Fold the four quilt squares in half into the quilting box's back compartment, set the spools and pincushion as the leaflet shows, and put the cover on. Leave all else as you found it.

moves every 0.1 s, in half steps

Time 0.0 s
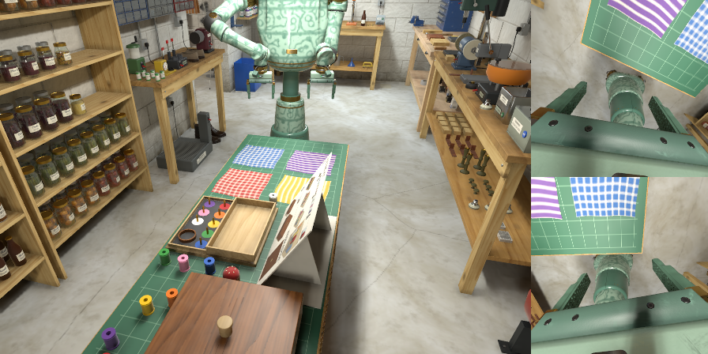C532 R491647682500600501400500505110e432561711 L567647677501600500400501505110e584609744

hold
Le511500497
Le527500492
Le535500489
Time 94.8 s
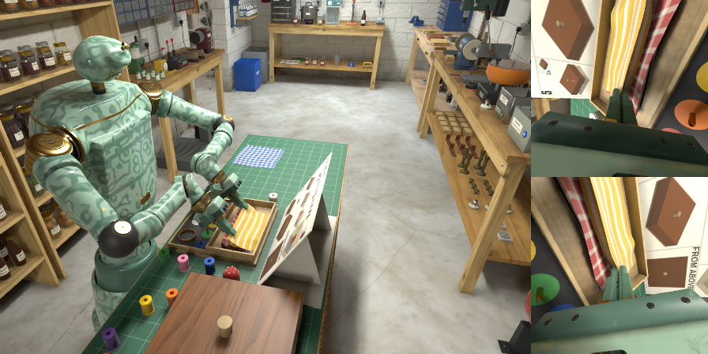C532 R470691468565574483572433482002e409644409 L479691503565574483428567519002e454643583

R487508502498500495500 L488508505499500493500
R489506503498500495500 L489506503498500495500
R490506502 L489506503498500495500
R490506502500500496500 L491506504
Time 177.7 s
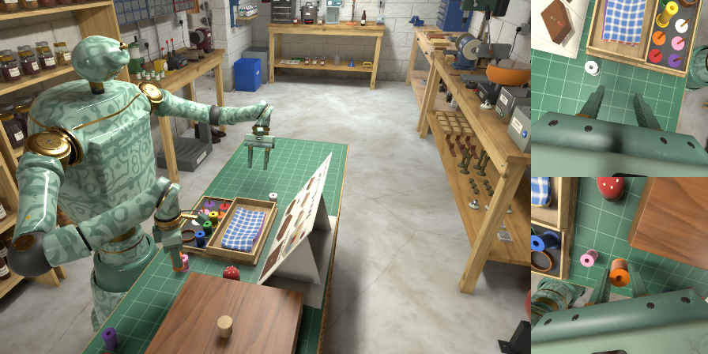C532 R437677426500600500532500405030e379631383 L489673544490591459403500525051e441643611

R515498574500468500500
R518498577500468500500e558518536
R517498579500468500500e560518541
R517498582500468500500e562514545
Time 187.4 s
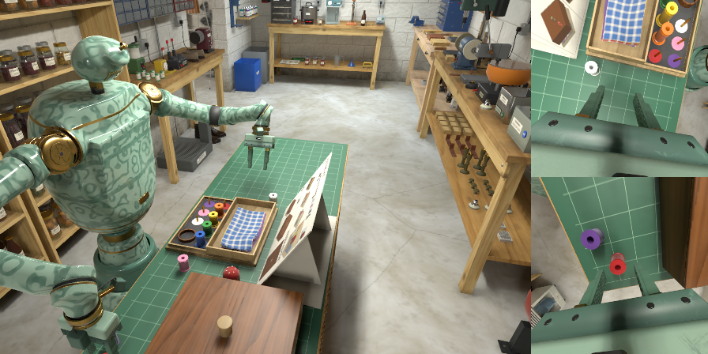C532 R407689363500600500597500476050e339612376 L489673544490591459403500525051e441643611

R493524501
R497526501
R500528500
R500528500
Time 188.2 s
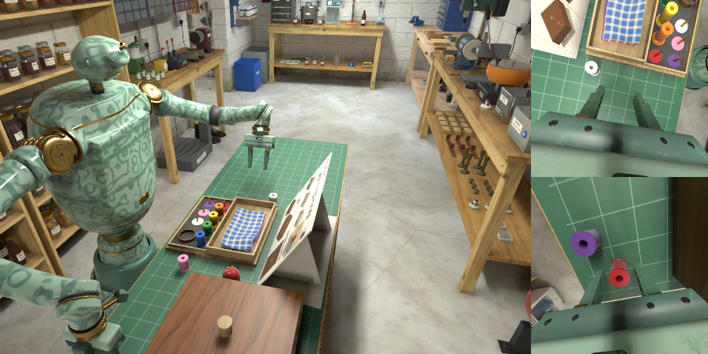C532 R407698363500600500597500476050e340618376 L489673544490591459403500525051e441643611

hold
R499500502500500500497
hold
hold
R498498499
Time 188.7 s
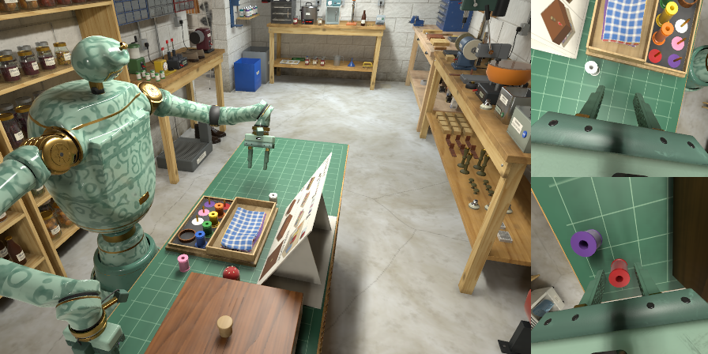C532 R407698363500600500597500476048e340618376 L489673544490591459403500525051e441643611

hold
R500498500498500499497
R500500500
R500500500500500500497
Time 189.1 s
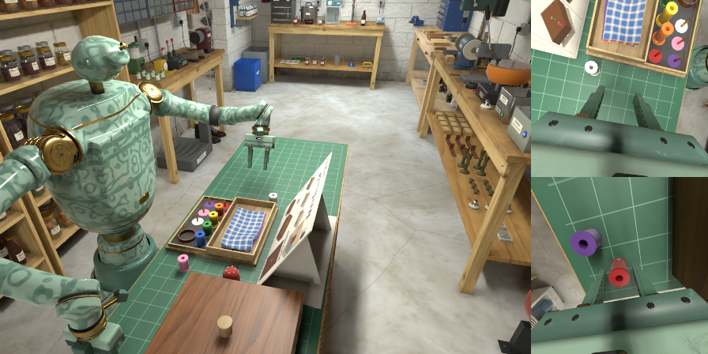C532 R407698363500600499597500476041e340617376 L489673544490591459403500525051e441643611

hold
R499498502500500500497
hold
R498500499500500500497
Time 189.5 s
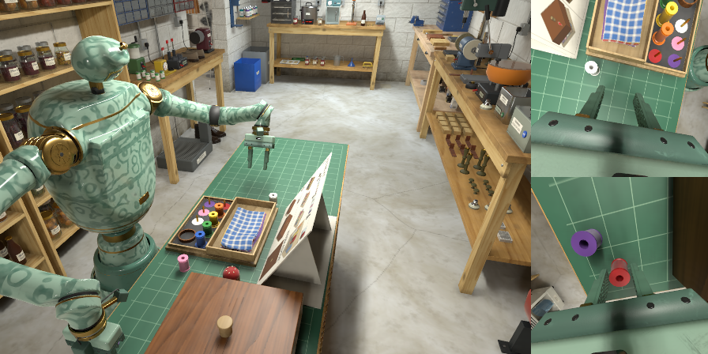C532 R407698363500600500597500476035e340617376 L489673544490591459403500525051e441643611

R500500500
R500500500500500500497
hold
R499498502500500500497
hold
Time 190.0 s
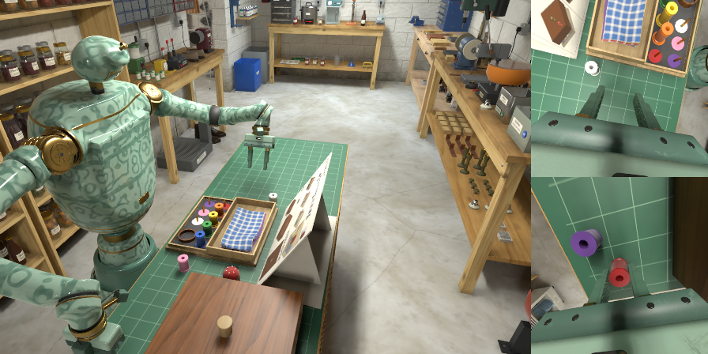C532 R407698363500600500597500476032e340618376 L489673544490591459403500525051e441643611

R500498500500500500497
hold
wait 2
R497480501
R497460501
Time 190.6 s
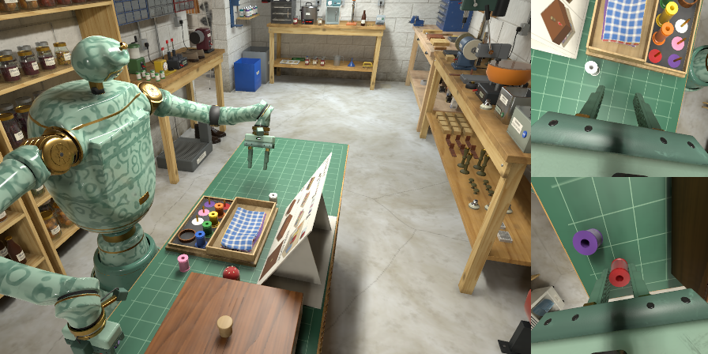C532 R407695363500600500597500476032e340617376 L489673544490591459403500525051e441643611

R500442500
R500434504
R509428525
R517432550
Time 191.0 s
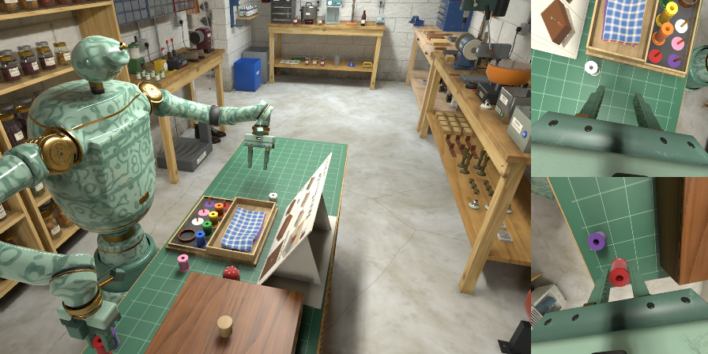C532 R408682366500600500597500476032e338609376 L489673544490591459403500525051e441643611

R520454568
R524478574
R526496578
R526498578
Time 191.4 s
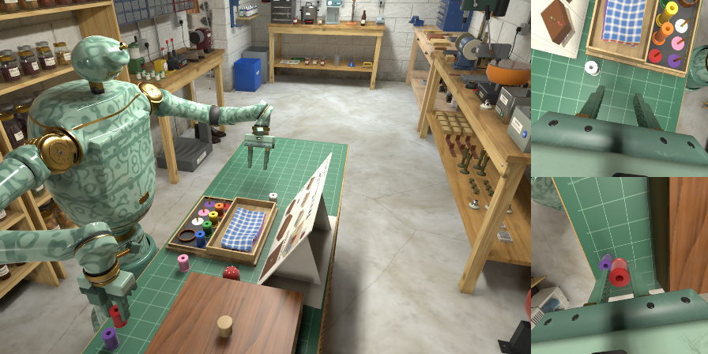C532 R413677382500600499597500476032e340614376 L489673544490591459403500525051e441643611

R527498580
R528498583
R529498586
R528498588
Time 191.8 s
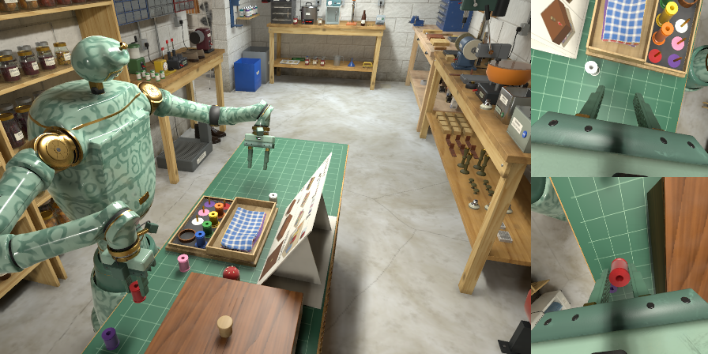C532 R419677400500600499597500476032e349627377 L489673544490591459403500525051e441643611

R528498588
R529500590
R531500591
R532498592
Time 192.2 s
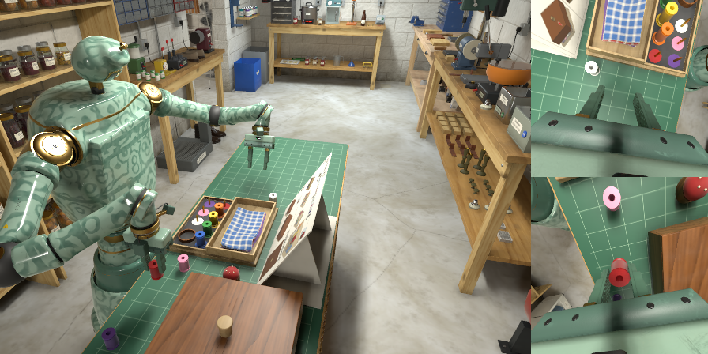C532 R425677418500600499597500476032e363636380 L489673544490591459403500525051e441643611

R531498594
R530498596e582524533
R530498593e582520537
R530498593e582514542
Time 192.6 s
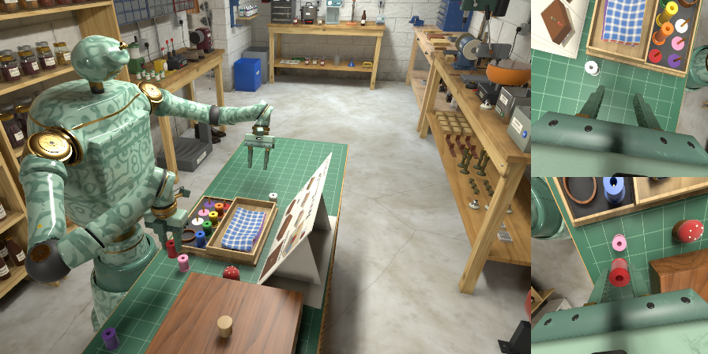C532 R431677438500600499597500476032e381640387 L489673544490591459403500525051e441643611

R531498594e582508546
R531498594e581504552
R530498596e578504558
R530498596e574502560
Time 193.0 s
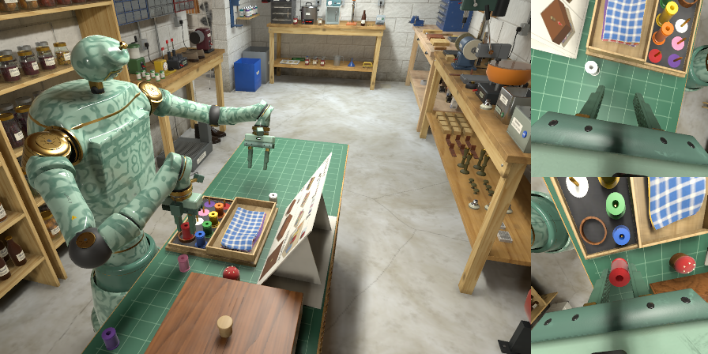C532 R438677458500600499597500476032e398641398 L489673544490591459403500525051e441643611

R531498594e571502567
R531498594503500499497
R531498594
R531498594
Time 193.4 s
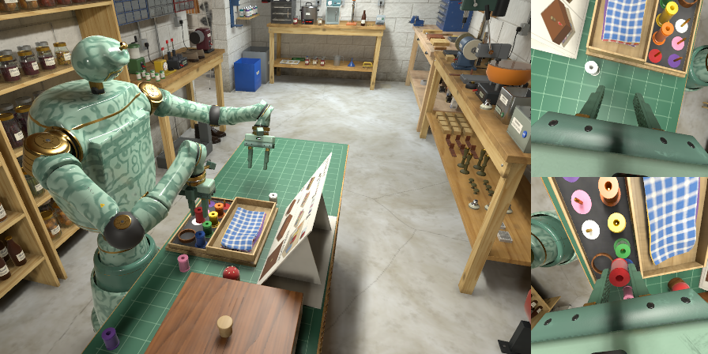C532 R444677478499600500597500476031e412640413 L489673544490591459403500525051e441643611

R531498591e546502584
R530500593e540504587
R529498590e533502586
R530498589e528500588
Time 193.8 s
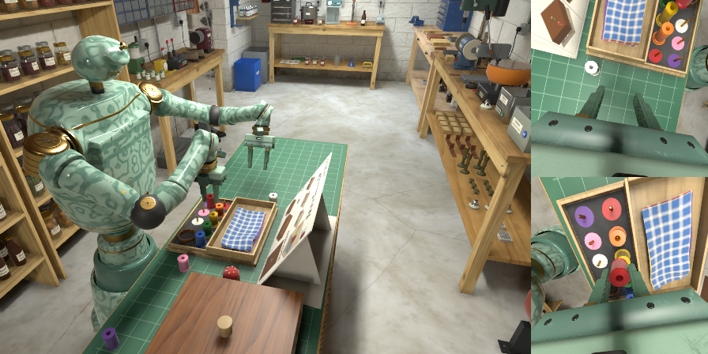C532 R450676497499600500597501476031e421640431 L489673544490591459403500525051e441643611

R529500586e522500587
R529502586e515500590
R528508583501500498500e508506591
R525518577e499512586
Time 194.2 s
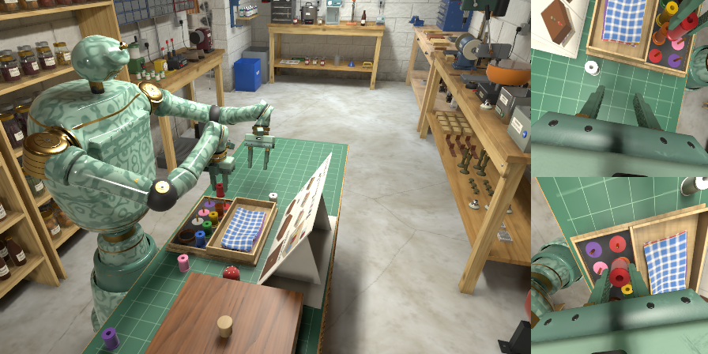C532 R456678515499600499597500476031e425639450 L489673545490591459403500525051e441643611

R516524547
R507524517
R501522498
R499518497
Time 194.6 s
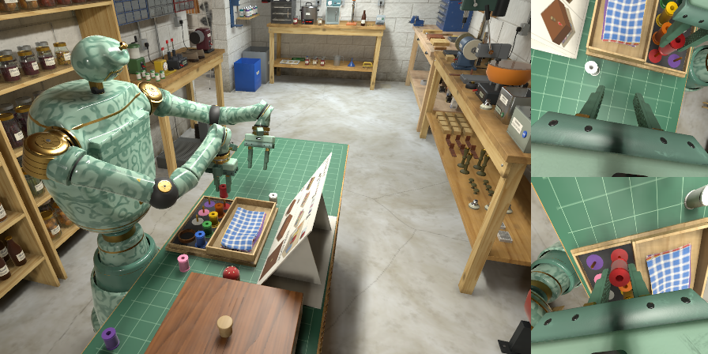C532 R458683519500600500597500476031e423643458 L489673544490591459403500525051e441643611

R500514500
R500510500
hold
hold
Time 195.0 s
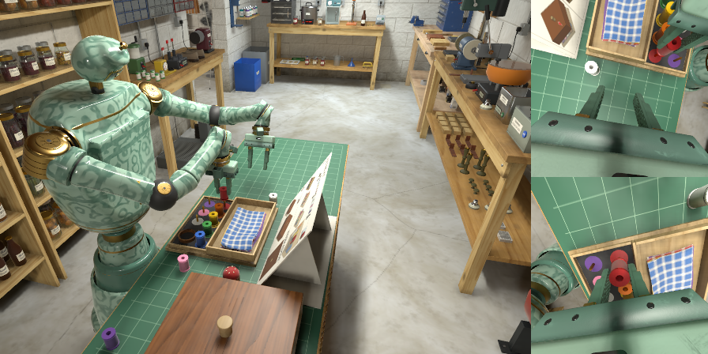C532 R458684519500600500597500476031e422644458 L489673544490591459403500525051e441643611

hold
R498502499
R498504499
R498508499
R500510500
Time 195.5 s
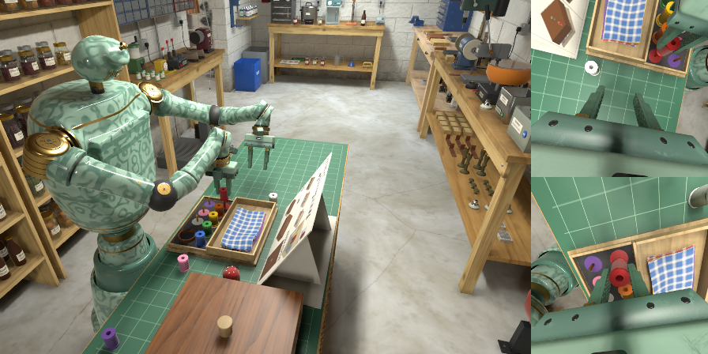C532 R458685519500600500597500476031e422645457 L489673544490591459403500525051e441643611

R500512500
R500514500
R497520501
R498522499
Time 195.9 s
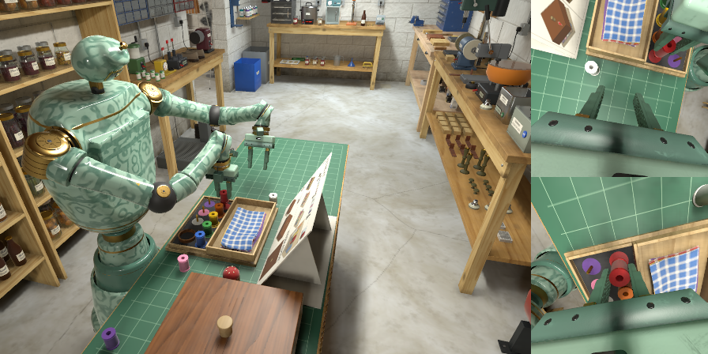C532 R458689519500600500597500476031e421647458 L489673544490591459403500525051e441643611

R500520500
R500516500
R499514502
R498512499
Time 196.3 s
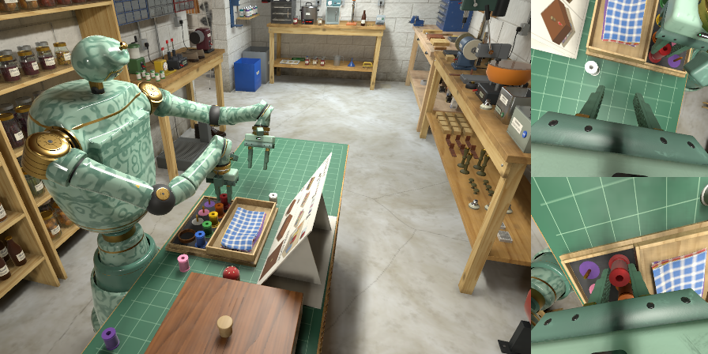C532 R458693519500600500597500476031e420649458 L489673544490591459403500525051e441643611

R498510499
R500506500
R500502500
hold
hold
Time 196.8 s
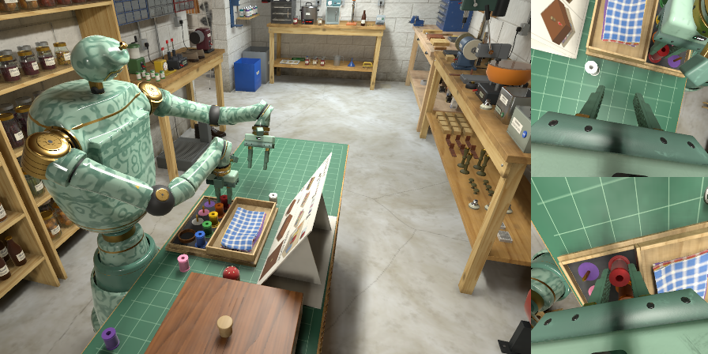C532 R458694519500600500597500476031e419650458 L489673545490591459403500525051e441643611

R500502500500500500508
hold
hold
hold
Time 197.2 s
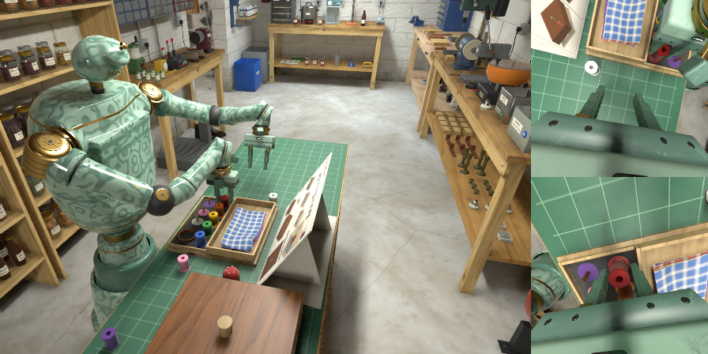C532 R458694519500600500597500476039e419650459 L489673544490591459403500525051e441643611

hold
hold
R498484499e502498501
R498466499
R499452497
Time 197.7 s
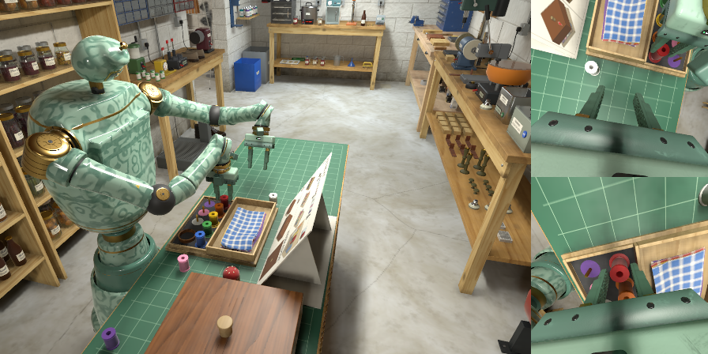C532 R458690519500600500597500476039e420649458 L489673544490591459403500525051e441643611

R497450489
R488454467 L503500495503500499500
R481462442 L507500490505500498500
R478478427 L510500485510500498500
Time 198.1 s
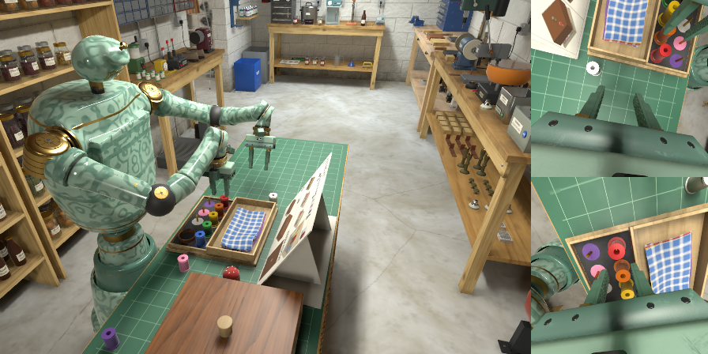C532 R455681510500600500597500476039e423644450 L490673543490592462403500525051e442643610

R478492427e490504426 L511500483513500498500
R478500427e483508430 L515502481514500496500
R476502426e480506428 L518502480514500494500
R475500423e476502426 L519502478514500494500
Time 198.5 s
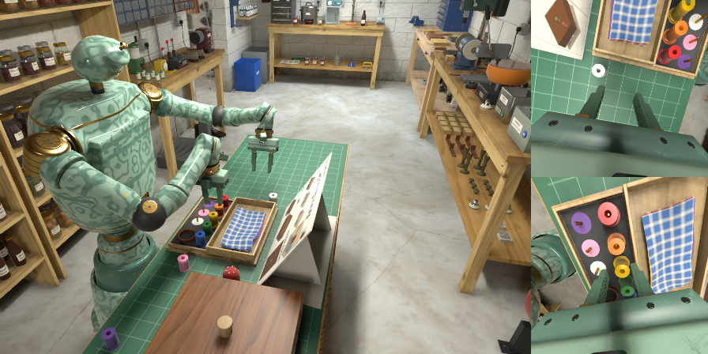C532 R451681495500600500597500476039e420644434 L494674539492595471403500525051e447641604

R474500422500500500511e472502426 L516504479516500495500
R474500421e468502428 L516504479515500497500
R473500420e463502430 L517506482516500495500
R473500420e459500433 L517506482514498494500
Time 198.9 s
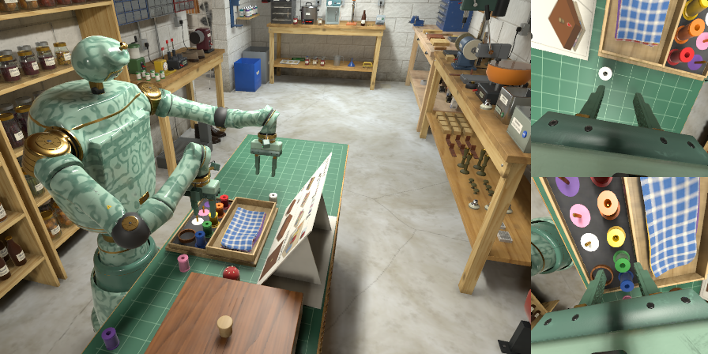C532 R446681479501600501597499476050e413645419 L497675535495598482403500525051e451639596

R474500421e455500435 L515506481514500494500
R474500422e453500439 L515506481516500495500
R474500422e450498441 L515508481516500495500
R475500423e448498445 L515514481514500496500
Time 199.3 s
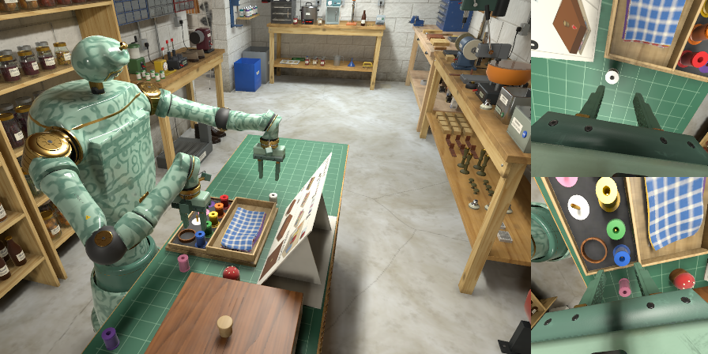C532 R441681462501600501597500476050e403645406 L501677531498600493403500525051e454638588

R474500425e446498448 L515522481511500497500
R474502425e443498454 L514530482511500497500
R476506426e440500459 L511534488509500496500
R480516439e447508472 L506534494
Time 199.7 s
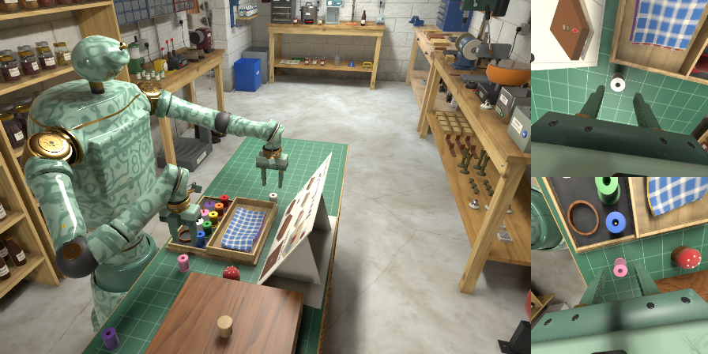C532 R436682447501600501597500476050e391645395 L504683528500600500403500525051e455639580

R486526458e459516487 L501530498
R494530481e475520500 L500522500
R498528495e487520507 L499514502
R498518499e494514506 L497508501
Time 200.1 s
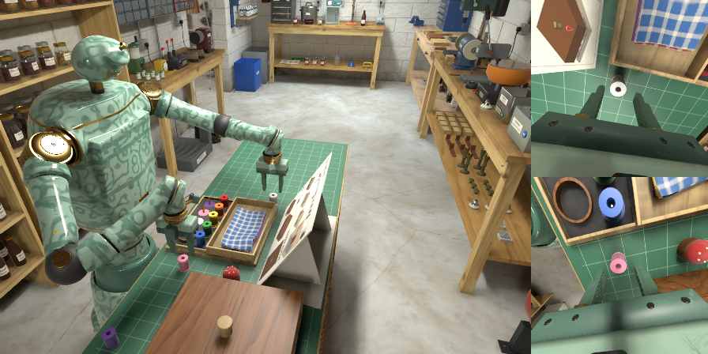C532 R435688443500600500597500476050e384649394 L503688528500600500403500525051e454642579

Re498506504
hold
R499498502
L500500500
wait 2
R501498503
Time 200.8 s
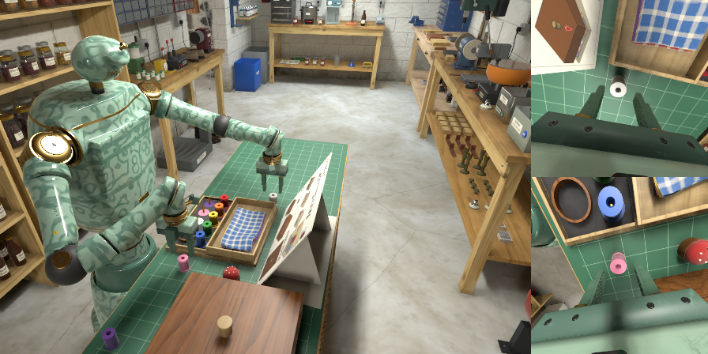C532 R435688443500600500597500476050e384650394 L504688528500600500403500525051e454642579

hold
hold
hold
L501506503
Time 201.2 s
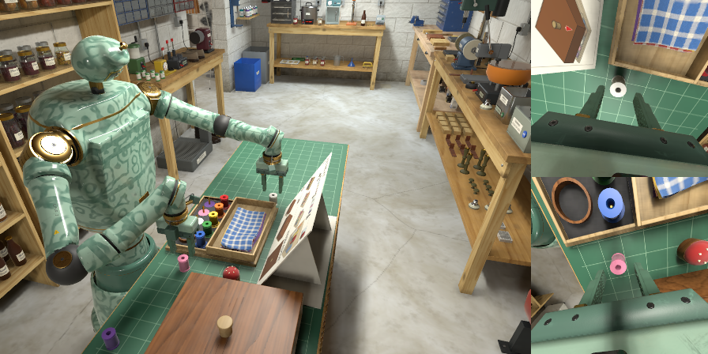C532 R435688443500600500597500476050e384650394 L504688528500600500403500525051e454642579

L503514504
L504524502
L502528501
L500528500
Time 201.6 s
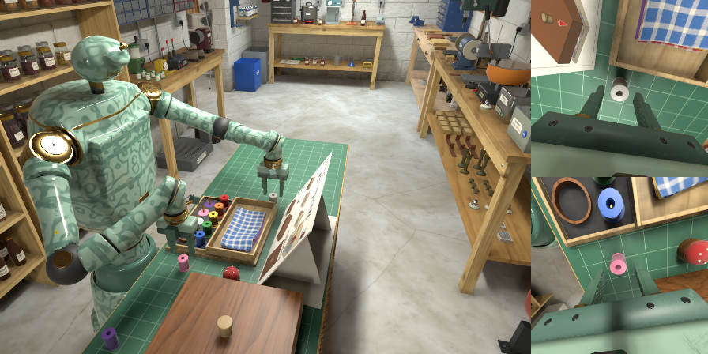C532 R435688443500600500597500476050e384650394 L504693528500600500403500525051e453644579

L498528499
L498524499
L500518500
L499508502
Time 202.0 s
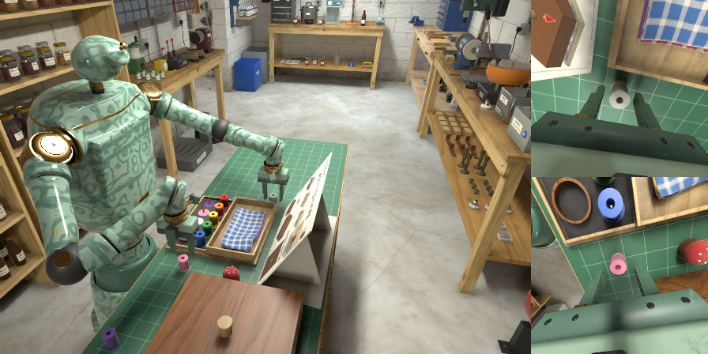C532 R435688443500600500597500476050e384650394 L504698528500600500403500525051e452646578

hold
hold
L500500500500500500497
hold
L498498499
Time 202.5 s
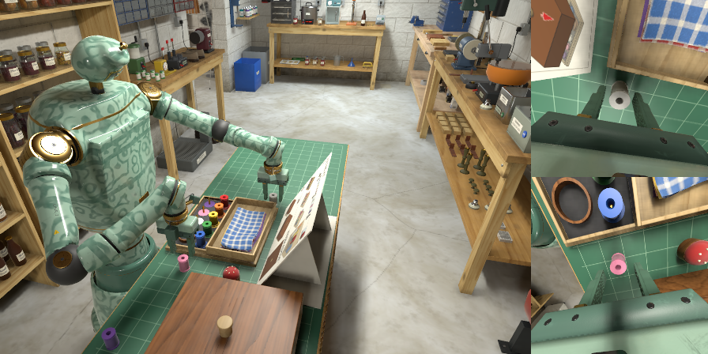C532 R435688443500600500597500476050e384650394 L504698528500600500403500525048e452646578

L498498499500500500497
hold
L500498500500500500497
hold
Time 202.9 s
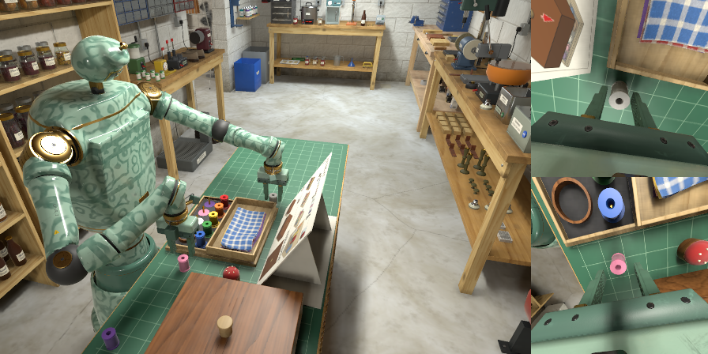C532 R435688443500600500597500476050e384650394 L504698528500600500403500525042e452646578

L499498502500500500497
hold
L499500502500500500497
L498500499
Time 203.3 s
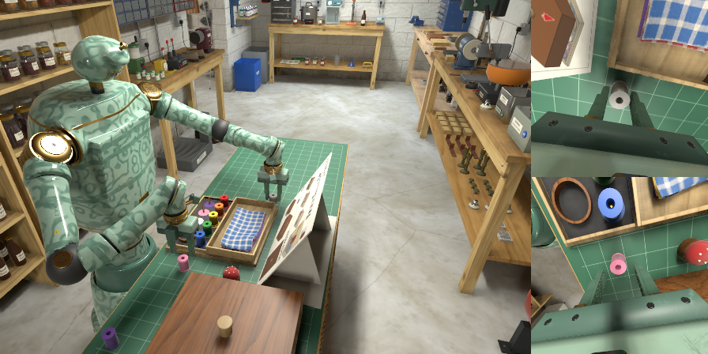C532 R435688443500600500597500476050e384650394 L504698528500600500403500525036e452646578

L498500499500500500497
hold
L500498500500500500497
hold
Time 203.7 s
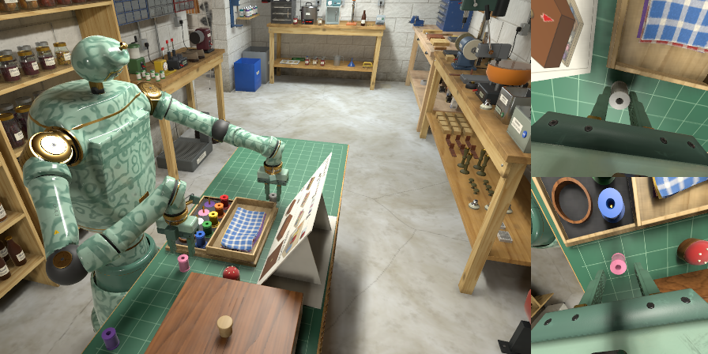C532 R435688443500600500597500476050e384650394 L504698528500600500403500525031e452646578

L500498500500500500497
hold
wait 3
L499482502
L499462502500500500497
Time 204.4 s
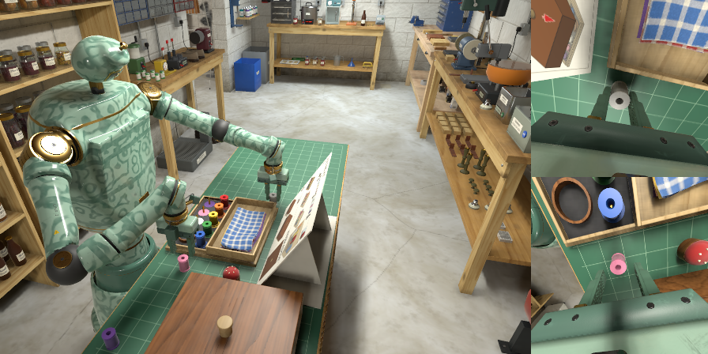C532 R435688443500600500597500476050e384650394 L504697528500600500403500525031e452646578

L499446502
L496438498
L481432492
L463432485
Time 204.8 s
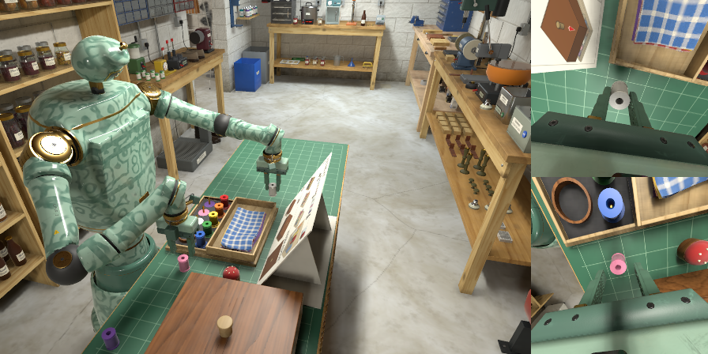C532 R435688443500600500597500476050e384650394 L503685528500600500403500525031e455640580

L446450478
L434472471
L428488468
L425496467500500500497
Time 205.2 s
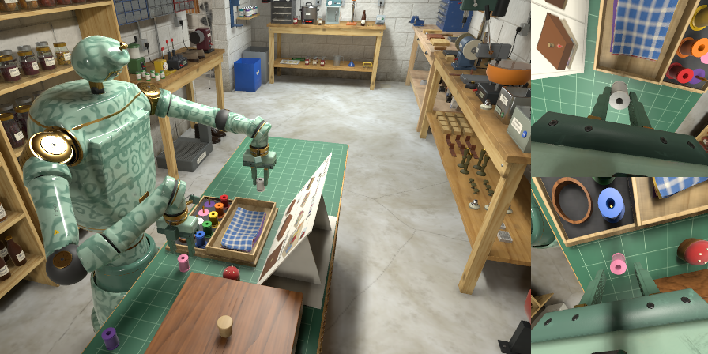C532 R435688443500600500597500476050e384650394 L491677522501600500403500525031e456637583

L421498465e499504497
L420498464e500504491
L418498463e502500488
L418498463e504496484
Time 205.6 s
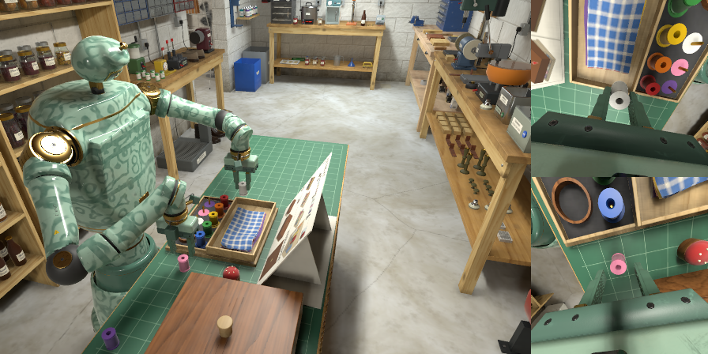C532 R435688443500600500597500476050e384650394 L475677514501600500403501525030e456637582

L415498464e505496478
L415498464e503494472
L415500464e505494466
L416500462e505494462
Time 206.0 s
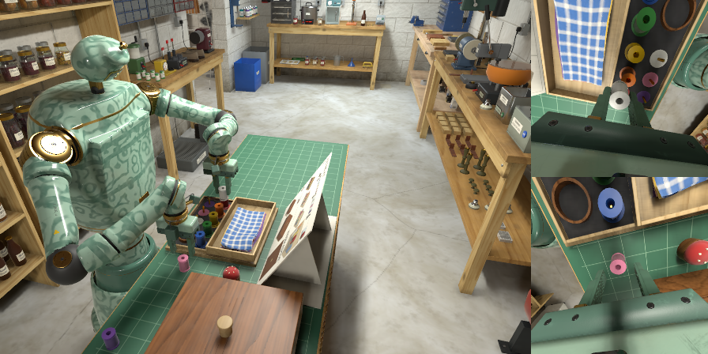C532 R435688443500600500597500476050e384650394 L457677506501600500403501525030e457636577

L418500463e505496457
L423500466e502496454
L425508467e498504453
L430516469e492512455
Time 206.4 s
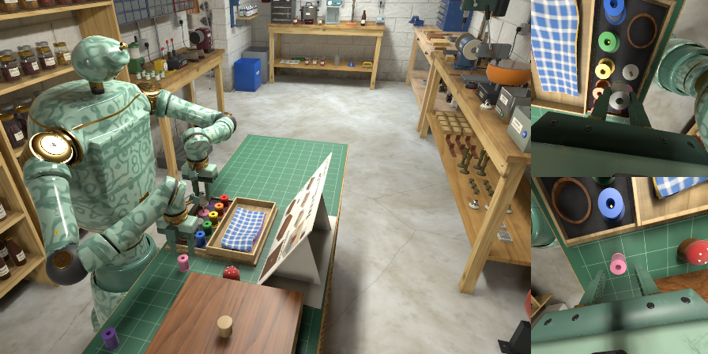C532 R435688443500600500597500476050e384650394 L441677499501600500403501525030e457636567

L456524481
L483526493
L497522501
L502516501
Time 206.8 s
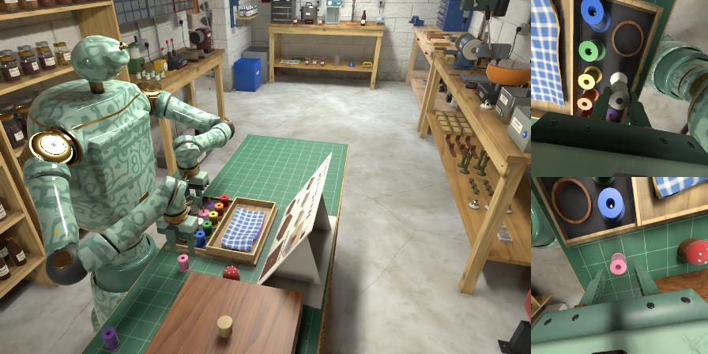C532 R435688443500600500597500476050e384650394 L435682496501600500403500525030e455640564

L500512500
L500510500
hold
hold
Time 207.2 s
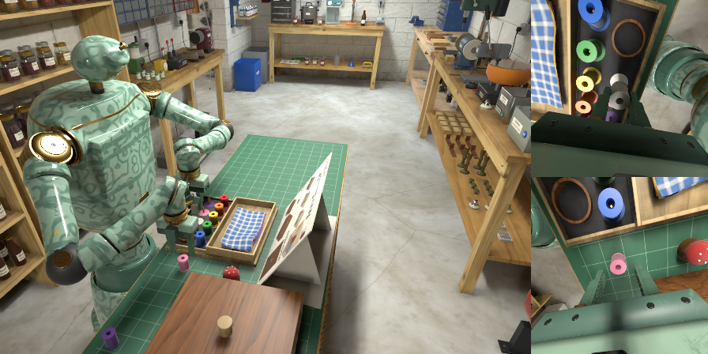C532 R435688443500600500597500476050e384650394 L436685496500600500403500525030e455641564

hold
L499500502
L501502503
L501506503
L500508500
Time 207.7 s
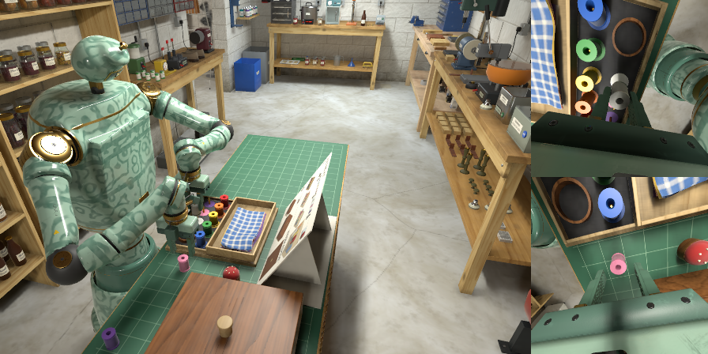C532 R435688443500600500597500476050e384650394 L436686497500600500403500525030e454642565

L500512500
L500516500
L499520502
L499524502
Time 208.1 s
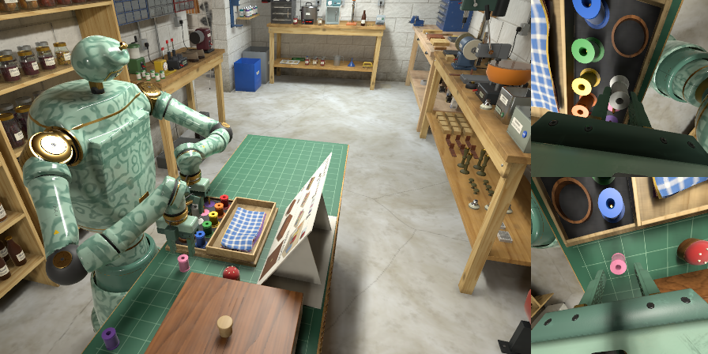C532 R435688443500600500597500476050e384650394 L436689497500600500403500525030e453645565

L500522500
L500518500
L498514499
L500510500e492516502
